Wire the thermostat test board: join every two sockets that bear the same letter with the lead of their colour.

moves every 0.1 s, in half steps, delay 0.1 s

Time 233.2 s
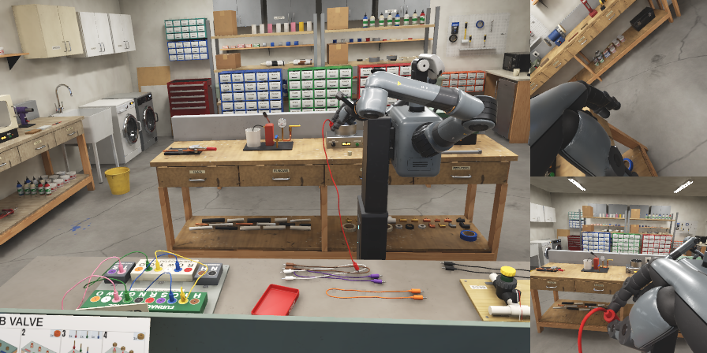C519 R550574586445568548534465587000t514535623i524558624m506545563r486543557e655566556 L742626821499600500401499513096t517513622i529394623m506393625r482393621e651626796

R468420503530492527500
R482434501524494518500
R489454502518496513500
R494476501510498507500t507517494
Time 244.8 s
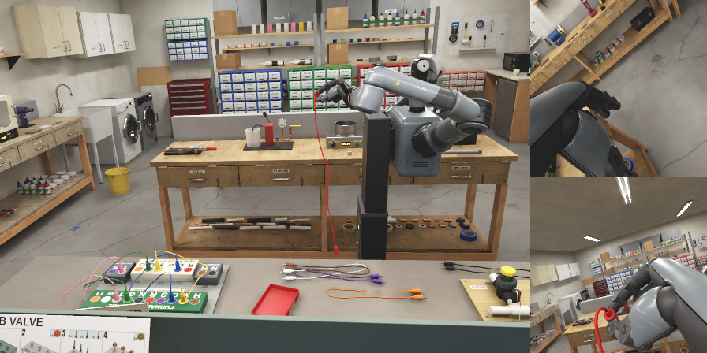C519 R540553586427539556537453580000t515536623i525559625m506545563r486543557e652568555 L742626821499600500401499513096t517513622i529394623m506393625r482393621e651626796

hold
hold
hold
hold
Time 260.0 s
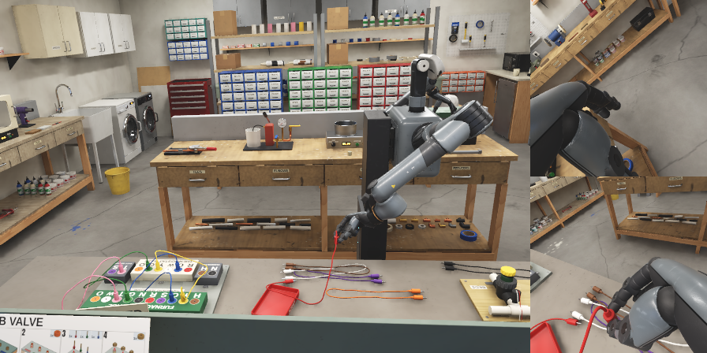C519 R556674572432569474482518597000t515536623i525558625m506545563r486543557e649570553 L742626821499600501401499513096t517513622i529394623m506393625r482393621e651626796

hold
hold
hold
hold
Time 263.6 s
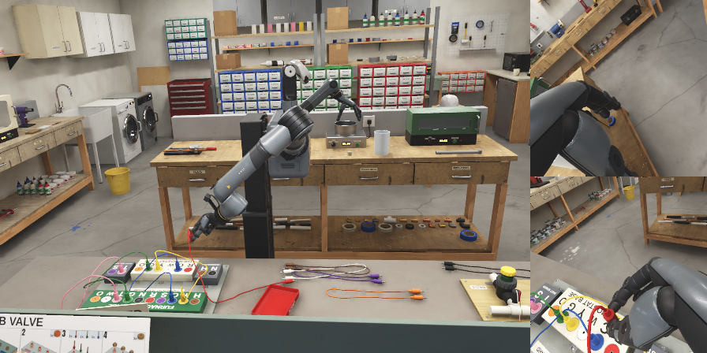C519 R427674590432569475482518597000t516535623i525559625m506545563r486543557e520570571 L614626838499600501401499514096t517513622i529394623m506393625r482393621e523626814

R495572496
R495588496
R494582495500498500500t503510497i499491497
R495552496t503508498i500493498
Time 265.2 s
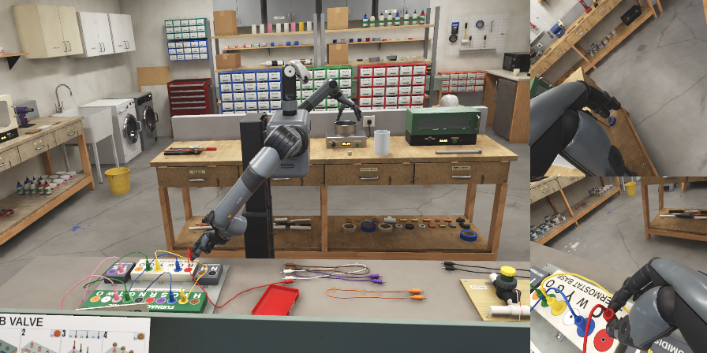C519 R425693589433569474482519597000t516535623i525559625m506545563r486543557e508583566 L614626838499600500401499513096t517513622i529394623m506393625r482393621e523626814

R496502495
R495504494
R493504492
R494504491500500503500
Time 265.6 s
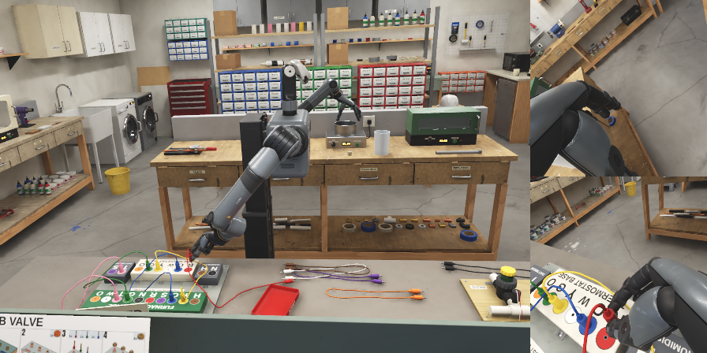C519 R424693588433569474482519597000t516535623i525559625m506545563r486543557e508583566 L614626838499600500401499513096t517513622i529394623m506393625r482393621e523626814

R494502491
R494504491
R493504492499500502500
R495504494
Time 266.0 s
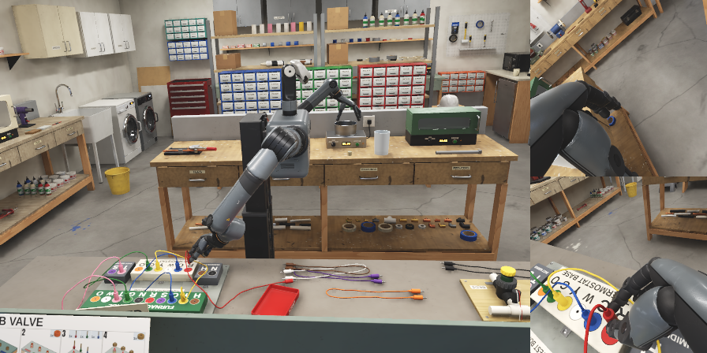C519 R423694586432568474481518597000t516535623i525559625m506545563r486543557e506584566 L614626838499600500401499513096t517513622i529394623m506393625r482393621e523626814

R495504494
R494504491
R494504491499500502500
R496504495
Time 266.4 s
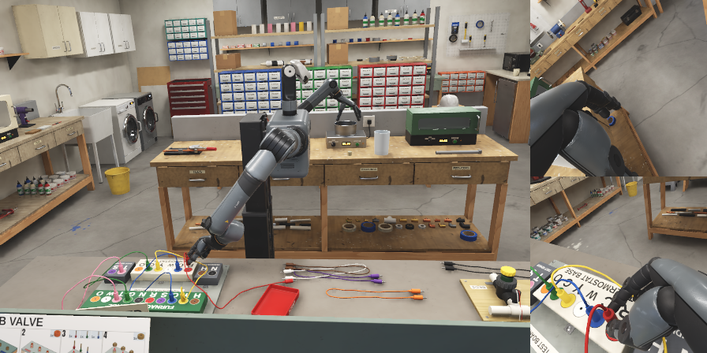C519 R422695585431568474481519596000t516535623i525559625m506545563r486543557e505585566 L614626838499600500401499513096t517513622i529394623m506393625r482393621e523626814

R498506499
R500508500
R500508500
R500506500
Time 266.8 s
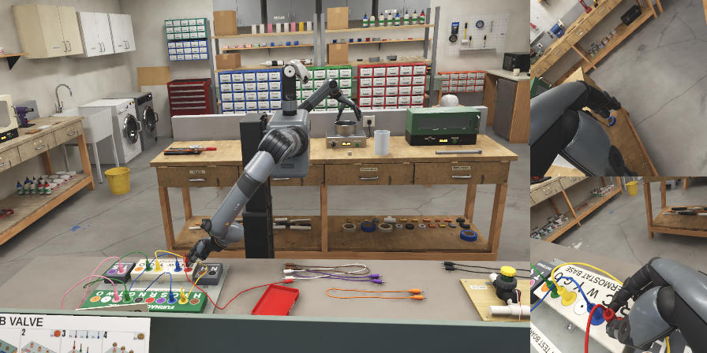C519 R421697584431567473481519596000t516535623i525559625m506545563r486543557e504586566 L614626838499600500401499513096t517513622i529394623m506393625r482393621e523626814

R500506500
R500506500
R500506500
R498508499t501508498i499491497
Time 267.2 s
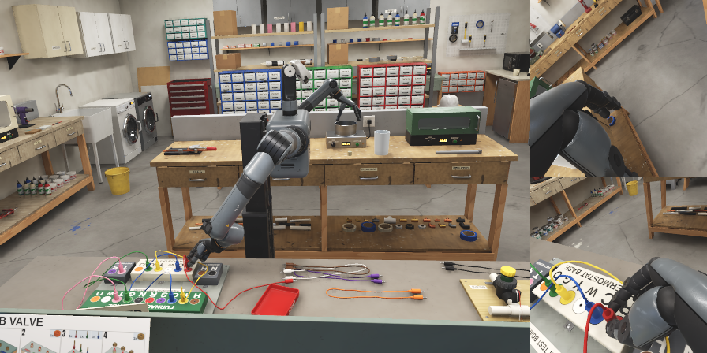C519 R421698584431567473481519596000t516535623i525559625m506545563r486543557e503587566 L614626838499600500401499513096t517513622i529394623m506393625r482393621e523626814

R500500500t502511496i499489495
Rt502512496i499488495
hold
Rt503513496i499487496
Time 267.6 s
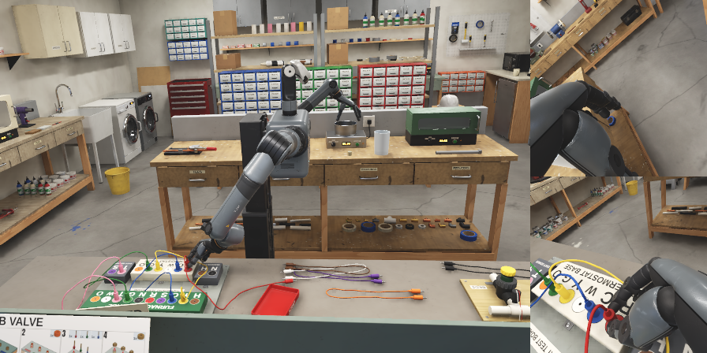C519 R421698584431567473481519596000t515535623i525559625m506545563r486543557e502587566 L614626838499600501401499513096t517513622i529394623m506393625r482393621e523626814

hold
hold
Rt503510497i499490496
R500500500502500501500
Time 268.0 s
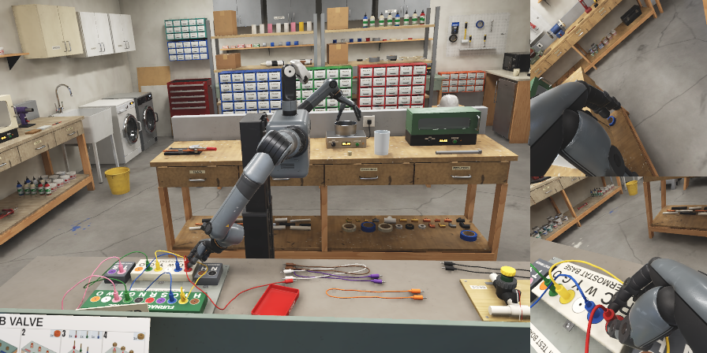C519 R421698584431567473481519596000t515536623i525559625m506545563r486543557e502587566 L614626838499600500401499513096t517513622i529394623m506393625r482393621e523626814

R500502500t503508498i499492497
R500504500
R500506500t503508498
R500506500t502509497i499491497
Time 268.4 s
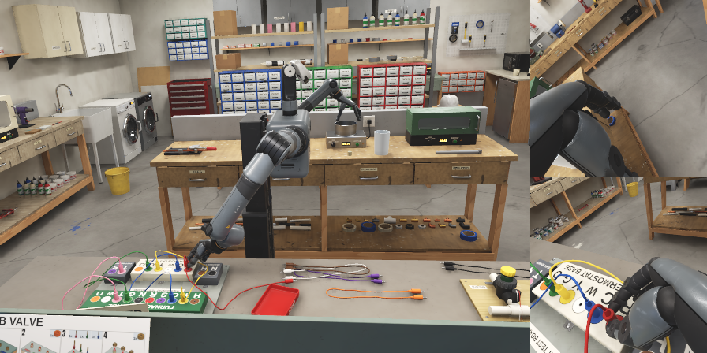C519 R421698584431567474481518597000t516535623i525559625m506545563r486543557e502587566 L614626838499600501401499513096t517513622i529394623m506393625r482393621e523626814

R498506499t502511496i499489496
R500508497t502513496i499487496
R500508497t503515495i499486494
R500510497t503517495i499484494
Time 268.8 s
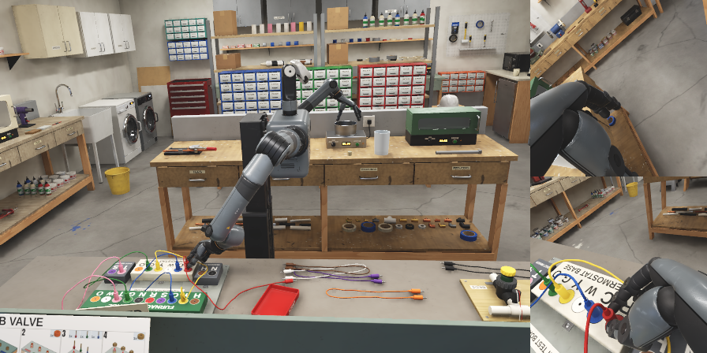C519 R421699584430567474481518597000t516535623i525558625m506545563r486543557e501588566 L614626838499600500401499513096t517513622i529394623m506393625r482393621e523626814

R500510497t503519494i499483493
R500512497
R498512499
R498512499
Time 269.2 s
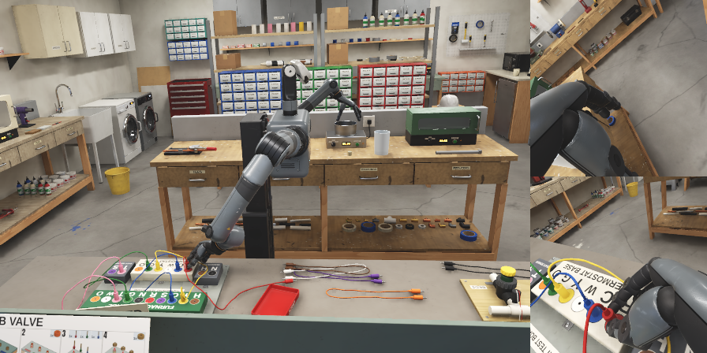C519 R421699584430567474481518596000t516536623i524558625m506545563r486543557e501588566 L614626839499600500401499513096t517513622i529394623m506393625r482393621e523626814

hold
hold
R498500499500500500500
hold
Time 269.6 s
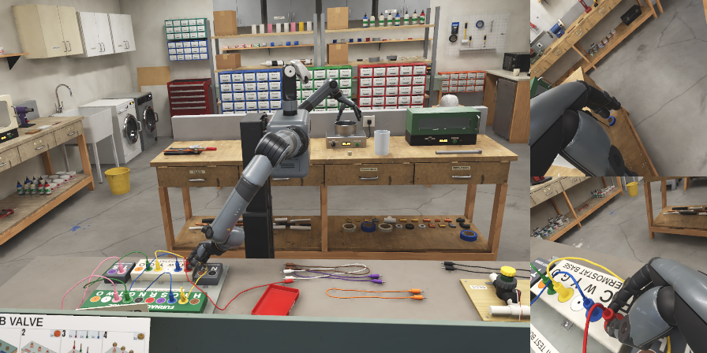C519 R421700584430567474481518596000t516536623i524558625m506545563r486543557e500589566 L614626839499600500401499513096t517513622i529394623m506393625r482393621e523626814

hold
hold
R500500500
hold
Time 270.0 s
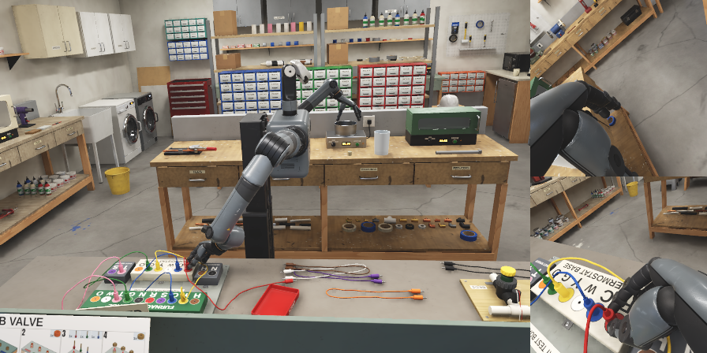C519 R421700584430567474481518596000t515536623i525558625m506545563r486543557e501589566 L614626838499600500401499513096t517513622i529394623m506393625r482393621e523626814

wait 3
Rt502510497i499490496
Rt500501500i500499500
Rt500499500i500501500
Rt500499500i500501500
Rt500498500i500502500
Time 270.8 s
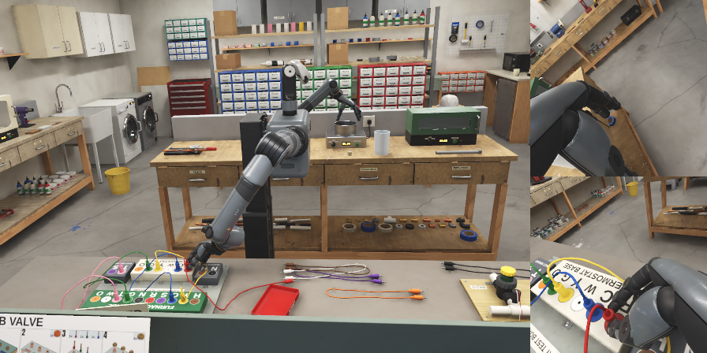C519 R421699584430567474481518596002t514534623i525560625m506545563r486543557e501588566 L614626838499600501401499514096t517513622i529394623m506393625r482393621e523626814

Rt500498500i500502500
Rt501494500i500504500m500499504r500499503
Rt502495500m500499507r500499505
Rm500499509r500499505
Rm500500506r500499506
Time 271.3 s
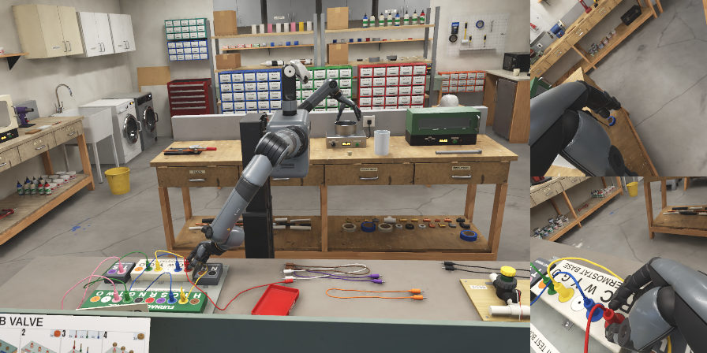C519 R421700584430567474481518596008t515530623i525564625m506544567r487542559e501588566 L614626838499600501401499514096t517513622i529394623m506393625r482393621e523626814

Rt501500500m500500504r500499505
Rm500500503r500499504
R508492503
R523478509
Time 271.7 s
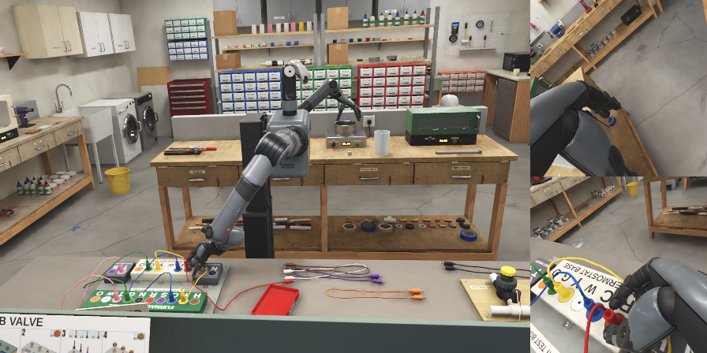C519 R421700584430567474481518596009t517528623i525565625m506543574r487540566e501588566 L614626838499600500401499514096t517513622i529394623m506393625r482393621e523626814

R535448513501500498500
R539410511502502497500e578432513
R548402503515508494500
R571434488533516482500
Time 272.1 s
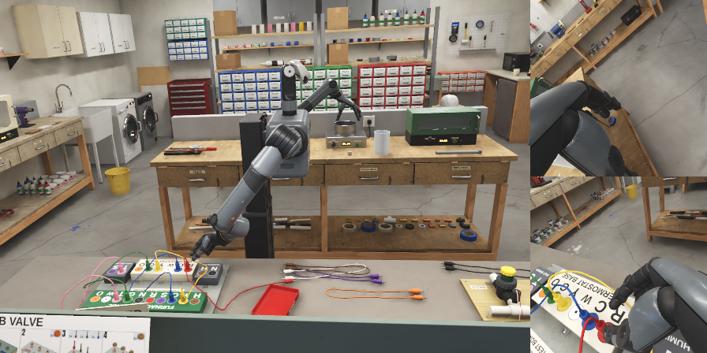C519 R427689586431568475481517597009t517528623i525565625m506543575r487540566e512580567 L614626838499600501401499513096t517513622i529394623m506393625r482393621e523626814

R585468479549522471500
R593494472552524464500
R593508469547524457500
R594516470541524451500
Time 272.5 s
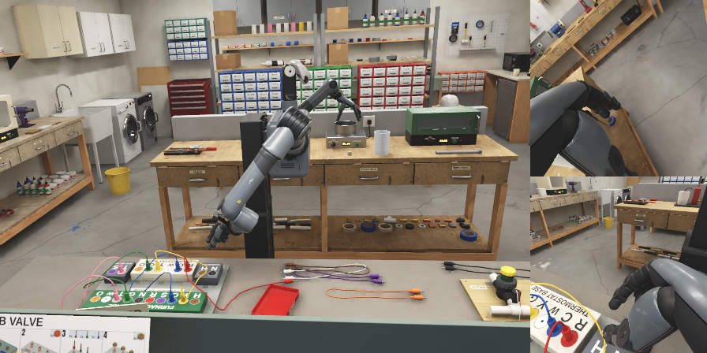C519 R445680584443582506495489599009t517528623i525565625m506543575r487540566e518571571 L614626839499600500401499513096t517513622i529394623m506393625r482393621e523626814

R593522475535524446500
R591524478527524443500
R588526478520524440500
R588526478512524437500
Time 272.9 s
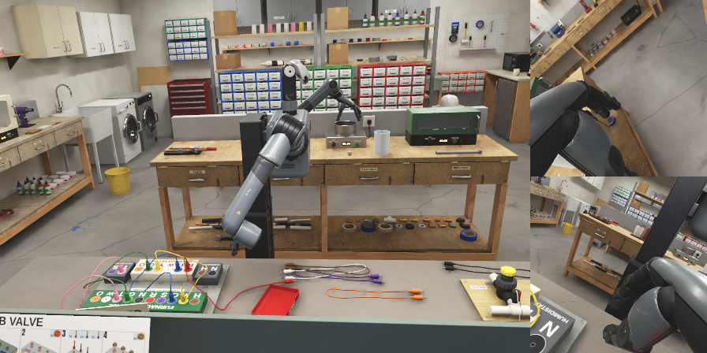C519 R466684580479591536503464593009t517528623i525565625m506543575r487540566e513576568 L614626838499600500401499514096t517513622i529394623m506393625r482393621e523626814

R590528480502524437500
R590528482493524435500
R591526485485524436500
R592528486477524441500
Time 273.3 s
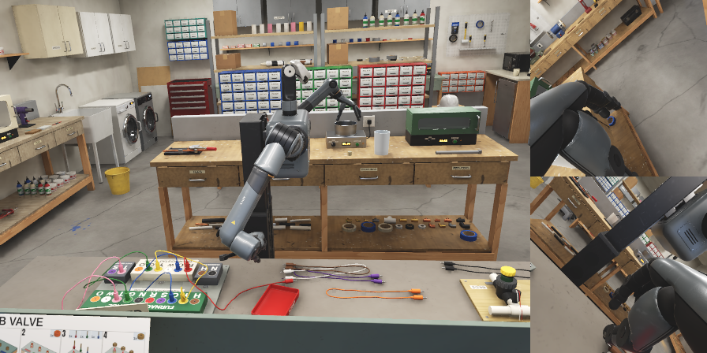C519 R486689576528588539501460591009t517528623i525565625m506543575r487540566e509582566 L614626838499600501401499514096t517513622i529394623m506393625r482393621e523626814

R584532488474522448500
R570542490475518457500
R550550493480514470500
R525550496489508484500
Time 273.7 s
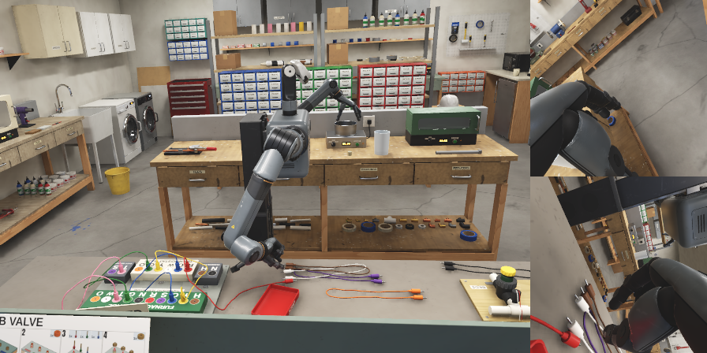C519 R505696572564575518503475597009t517528623i525565625m506543575r487540566e507586565 L614626838499600500401499514096t517513622i529394623m506393625r482393621e523626814

R506538499
R500520500
hold
hold
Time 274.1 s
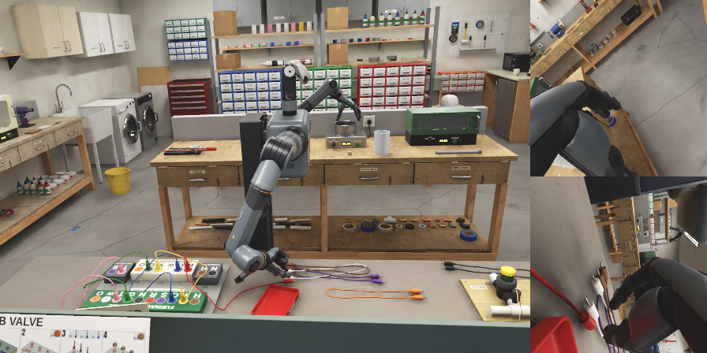C519 R509703572569571512505479598009t517528623i525565625m506543575r487540566e504592564 L614626838499600501401499513096t517513622i529394623m506393625r482393621e523626814

hold
hold
hold
R501502498
R505506496500498500500
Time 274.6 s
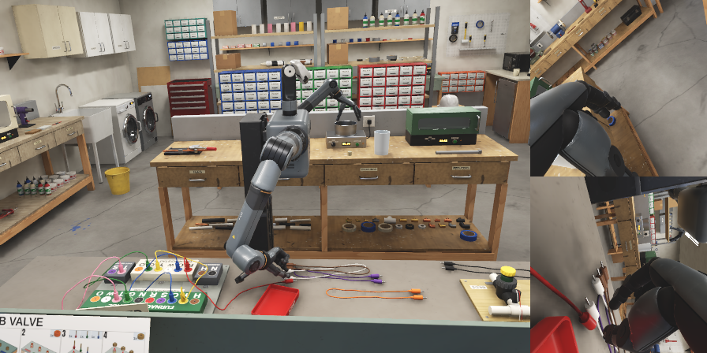C519 R509703572569571512505479598009t517528623i525565625m506543575r487540566e504592564 L614626838499600501401499513096t517513622i529394623m506393625r482393621e523626814

R508508496
R508508499500496503500
R507506498
R508506496500498500500
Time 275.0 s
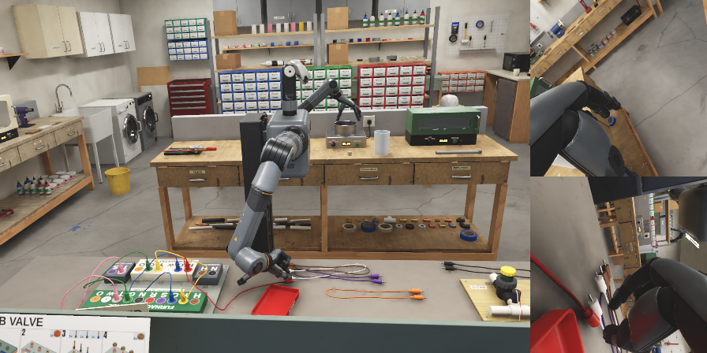C519 R510705571568572514503479598009t517528623i525565625m506543575r487540566e504593564 L614626838499600500401499513096t517513622i529394623m506393625r482393621e523626814

R508508496500498500500
R508508496
R507508498500496500500
R507508498
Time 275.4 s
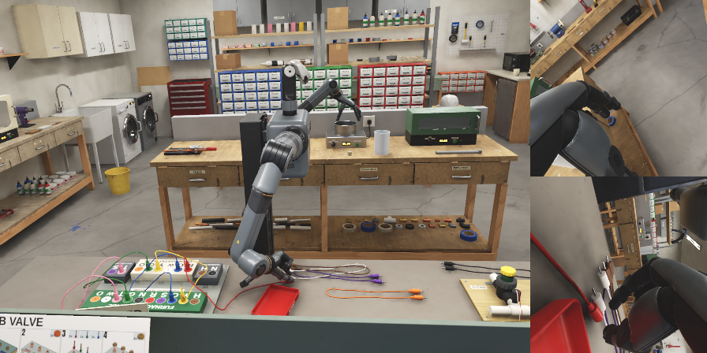C519 R512707570568572514502479598009t517528623i525565625m506543575r487540566e504594564 L614626838499600500401499513096t517513622i529394623m506393625r482393621e523626814

R502508497
R496508499
R493508502
R491508506
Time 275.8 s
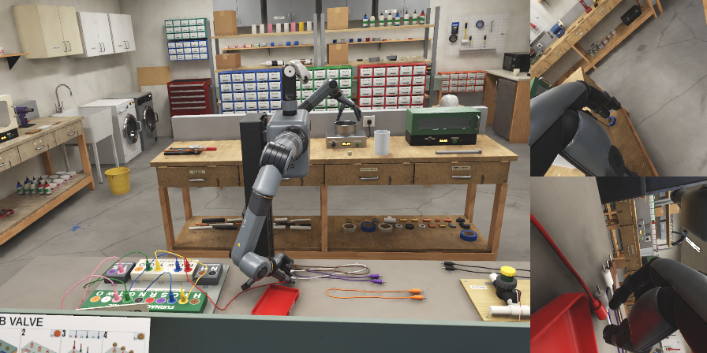C519 R512708570568572515500479598009t517528623i525565625m506543575r487540566e504595564 L614626838499600500401499513096t517513622i529394623m506393625r482393621e523626814

R501500498i500499499
hold
hold
hold
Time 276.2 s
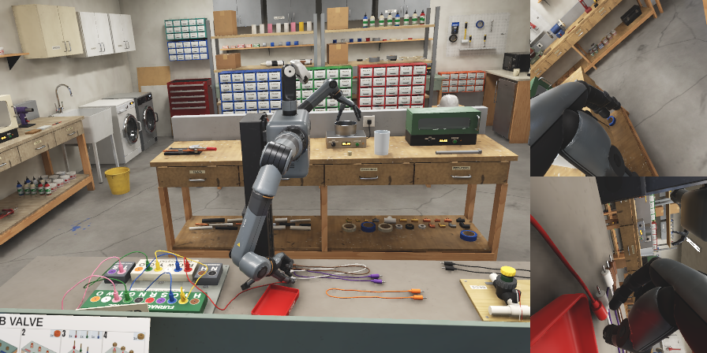C519 R512708570568572515500479598009t517528623i525564624m506543575r487540566e504595564 L614626838499600500401499513096t517513622i529394623m506393625r482393621e523626814

hold
hold
R500500500
R504502498
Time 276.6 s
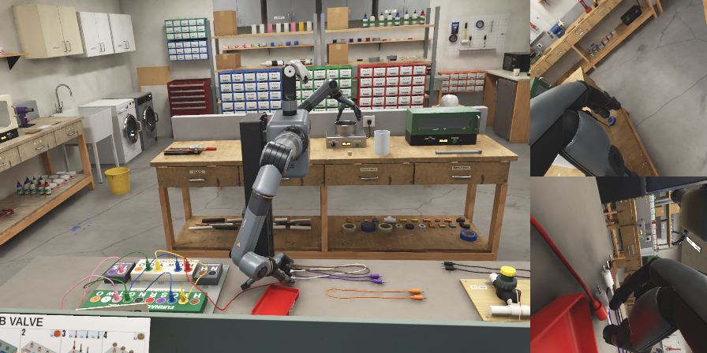C519 R512708570568572515500479598009t517528623i525564624m506543575r487540566e504595564 L614626838499600500401499513096t517513622i529394623m506393625r482393621e523626814

R506504499
R507504500
R506504502i500501501
R503506502
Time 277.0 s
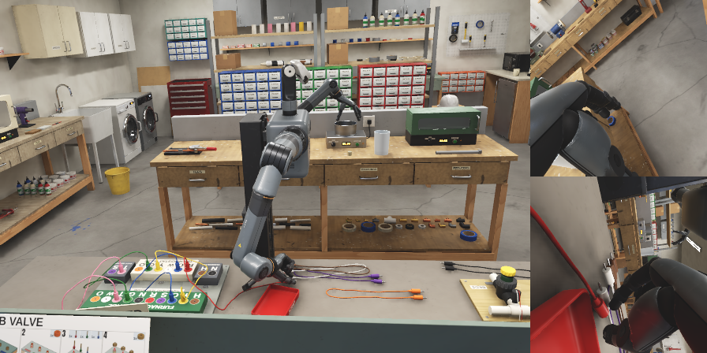C519 R513709570568572515500479598008t517528623i525563624m506543575r487540566e504596564 L614626838499600501401499514096t517513622i529394623m506393625r482393621e523626814

R500510500
R500510500
R500510500
R500510500
